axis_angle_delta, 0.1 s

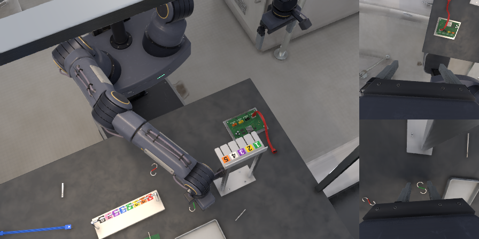R 671 -84 27, 0 0 -100, 100 8 0, 42. L 408 368 271, 0 0 -100, 0 -100 0, 110. Base. Camera 925 -269 1280, -38 20 -90, 52 85 -3

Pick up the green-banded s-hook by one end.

right position: 0.0 -0.1 -0.1
left position: 0.0 0.0 0.0; rotation: 0.74 -0.67 0.00 0.1
base: 0.0 0.0 0.0
